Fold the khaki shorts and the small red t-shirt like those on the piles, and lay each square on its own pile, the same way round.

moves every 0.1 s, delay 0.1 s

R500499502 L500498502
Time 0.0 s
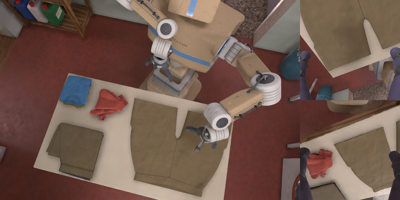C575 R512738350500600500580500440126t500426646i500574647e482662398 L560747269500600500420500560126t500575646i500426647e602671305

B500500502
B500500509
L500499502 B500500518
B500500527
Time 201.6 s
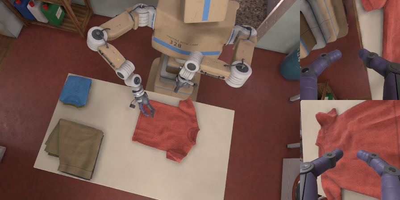C575 R500788306536570438430564531021t500481646i500519647e438721387 L542789349492600504458500409027t500521646i500478646e599713336

hold
hold
R501501503502503500500t500493500i500507500 L504501496t500505500i500496500
R500502505505507499500 L507502491500499500500e508497498
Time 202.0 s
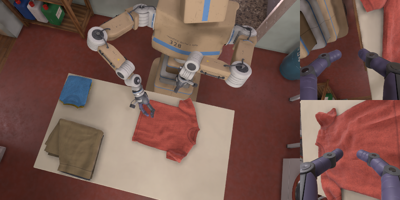C575 R500788306535570438430564532021t500481646i500519647e438720387 L542789349492600504458500409027t500521646i500478646e599713336

R500502506508510498500 L511503487500498501500e513494498
R499502508510512498500 L512503484500498501500e515493498
R499502509511513498500 L513503482500498501500e515493498
R499503509511513498500 L513503481500498501500e513493499
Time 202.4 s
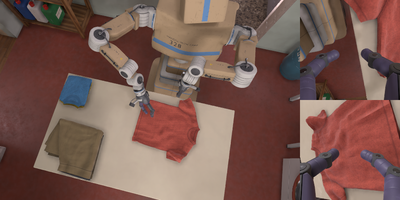C575 R499790309527577443440560553035t500474646i500525647e441717384 L547791341491600504461500408035t500526646i500475646e606710335

R499503509511513498500 L513503481500498501500e512495499
R498503509511513498500 L512503481500497501500e511499498
R498503508511513498500 L513503481
R498503509511513498500 L513504482500498500500
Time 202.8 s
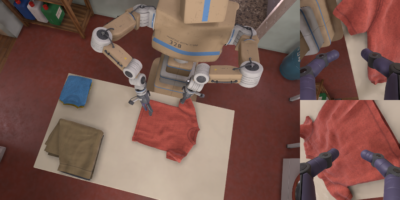C575 R498792313520585451455552573035t500474646i500525647e445715382 L552793332490599504464500407035t500526646i500474646e611709334

R499503509510513498500 L512503482500498500500
R498503509511513498500 L512503482500498501500
R498504509511513498500 L513503481500497501500
R499503508511513498500 L513504482
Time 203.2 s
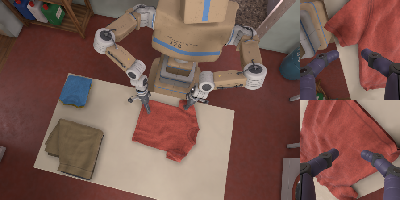C575 R496794316515591462473541587035t500474646i500525647e449714379 L557795324489599504467501406035t500526646i500474646e616711333

R498503508511513498500 L513504482499498500500
R498503509511513498500 L512503482499498501500
R498504509511513498500 L512503481500497501500
R498504509511513498500 L512503482
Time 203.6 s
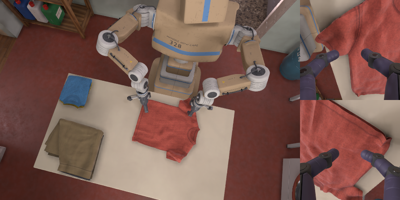C575 R496796320512596473490528596035t500474646i500525647e451714377 L561797316488599504470500405035t500526646i500474646e619712332

R497503508510513498500 L512503482500498500500
R497503509510513498500 L512503482500498501500
R498504509511513498500 L512503482499498501500
R498504508511513498500 L512503482499498500500
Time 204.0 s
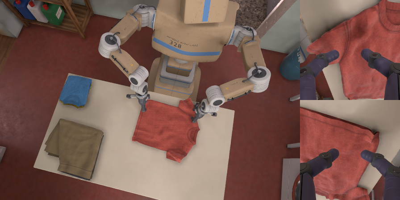C575 R494798323512598486510513599035t500474646i500525647e454715375 L566798308487599504473501404035t500526646i500474646e621714331

R498502507509511498500 L510503485500498500500
R498501506506508499500 L508502490500498500500
R499500504503504499500 L504500496
hold
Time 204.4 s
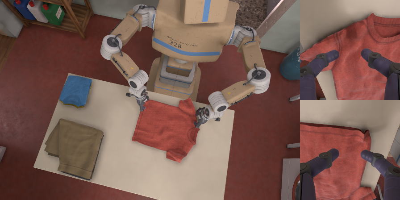C575 R493800326513599496525500597035t500474646i500525647e456717373 L570800301487599504475500403035t500526646i500474646e622716330

hold
L500498501
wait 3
R500499502 L500499502
L499499503
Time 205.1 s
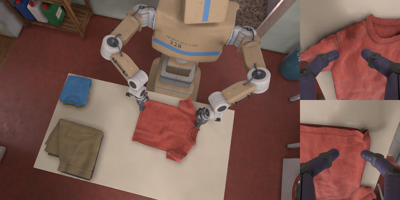C575 R493800326514599496525500597035t500474646i500525647e456717373 L569800301487599504475500403035t500526646i500474646e622716330

R500500502
hold
hold
hold
R499503500 L501503500
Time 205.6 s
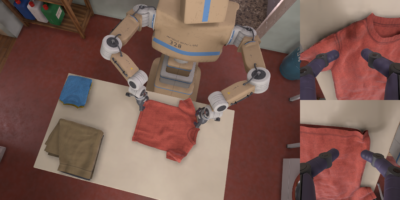C575 R493800326514599496525500597035t500474646i500525647e455718373 L569800302487599504475500403035t500526646i500474646e622716330

R498509499 L501509500
R497515499 L501515500
R497518499 L502519499
R498520499 L502520500
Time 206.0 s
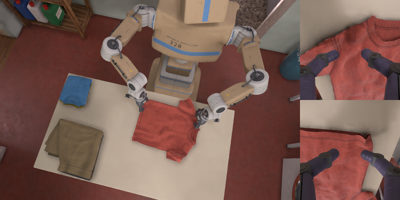C575 R492806325514599497525500597035t500474646i500525647e455721372 L570806301487599504475500403035t500526646i500474646e622720329

R499519500 L501519501
R499515500e505507496 L500516501
R500511501 L500512501
R501505502 L500506502
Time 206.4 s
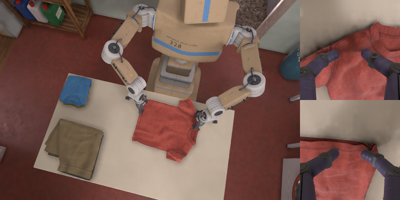C575 R492814324514599497525500597035t500474646i500525647e456725371 L570814301487599504475500403035t500526646i500474646e621724328

L501501502
R500499501
hold
hold
L500500501
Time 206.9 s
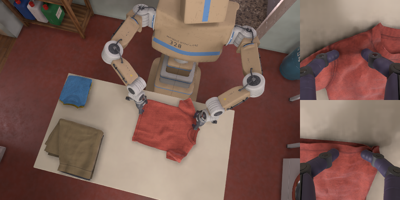C575 R492815325514599496525500597035t500474646i500525647e456725371 L570815301487599504475500403035t500526646i500474646e621725328

R501500501
R501502501 L500501502
R500502502 L500502502
R500501502 L500502501
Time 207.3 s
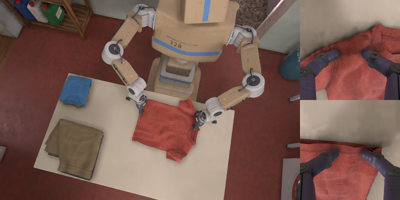C575 R492815325514599496525500597035t500474646i500525647e456726371 L569816301487599504475500403035t500526646i500475646e621725328

R501501501 L500501501
R501502501 L500502502
Li500500501
hold
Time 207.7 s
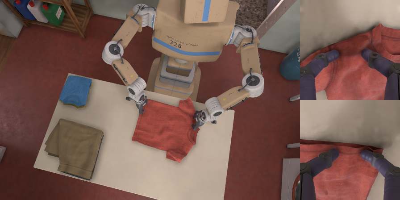C575 R492816325514599496525500597035t500474646i500525646e456726371 L569816301487599503475500403035t500526646i500475646e621726328

Lt500496499i500505499
Lt500492498i500510497
L501501501t500492498i500511497
Lt500495499i500506499
Ri500500501 Lt500499501i500501501
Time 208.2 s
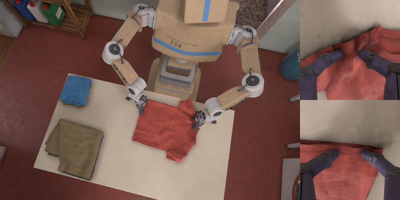C575 R492816324514599496525500597035t500474646i500526646e456726371 L569816301487599503475500403019t500519644i500484644e621726328

Li500498502
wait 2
Rt500505500i500495500 Lt500498500i500502500
R500502500 L500501501t500489496i500515494
R500502499 L500501499t500478490i500529485
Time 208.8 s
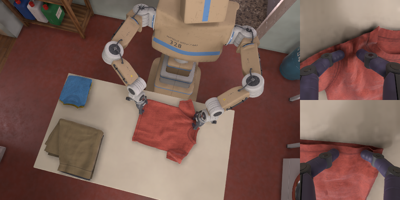C575 R492816324514599496525500597031t500476646i500524646e456726371 L569816301487599503475500403017t500518645i500484645e621726328

R500501499t500505500i500496500 L500501498t500474487i500535479
R500501499i500496500 L499500499t500478489
R499501499t500504500i500496500 L499500499
R499501499t500504500i500496500 L500500498i500531481
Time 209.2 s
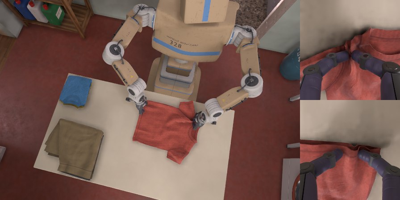C575 R492816323514599496525500597021t500481646i500519646e457726370 L569817300487599503475500403000t500509642i500492642e619726328

R500501498t500504500i500496500 L500501498t500479488
R500502498t500504501i500496501 L499501498
R500502499t500504501i500502501 L499501498i500532480
R500501499t500504501 L499501498
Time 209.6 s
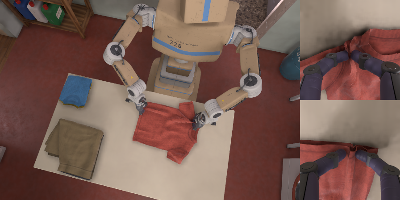C575 R491816322514599496525500597012t500487646i500515646e458726370 L569817298487599504475500403000t500509642i500492642e618727328

R500502498t500505500 L500501498
R500502499t500505500 L500501498
R500502500t500505500
R500501501t500505500
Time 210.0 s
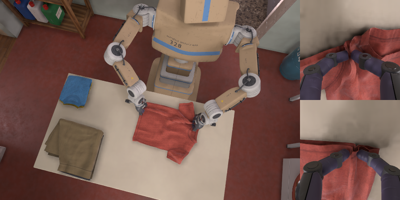C575 R491816321514599496525500597010t500493646i500519647e459726369 L568817297487599504475500403000t500509642i500492642e617727328

Rt500505500
Rt500503500i500499500
R500502502t500510494i500482493
Rt500520487i500466483
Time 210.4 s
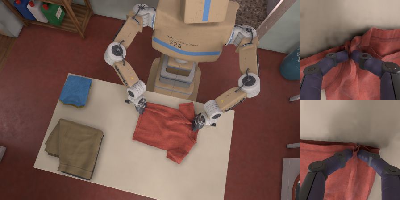C575 R491816320514599496525500597005t500497646i500519647e459727369 L568817297487599504475500403000t500509642i500492642e617727328

Rt500526481i500458474
Ri500459475
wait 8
R500495500 L500496499
R499490498 L500491497
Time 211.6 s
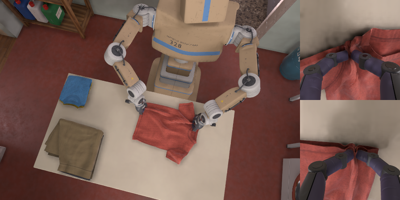C575 R491815320514599497525500597000t500499644i500516645e459726369 L568816297487599504475500403000t500509643i500493642e617727328

R499485495 L499485495t500478488
R499481494498500501500 L499481495498500501500
R499480494495500502500 L499481494494500502500t500477487i500532479
R499482495491500502500 L499483494491500502500
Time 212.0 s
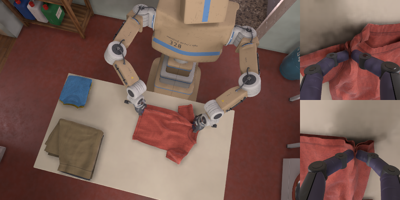C575 R490809317512599493525503597000t500499644i500516645e459722370 L567810294486599500475496403000t500509643i500493643e618723329

R499483494489500502500 L499483494490500502500
R498485494490500502500 L499483494490500503500
R498485493490500503500 L499484494490500503500
R499485493489500503500 L499485493489500503500
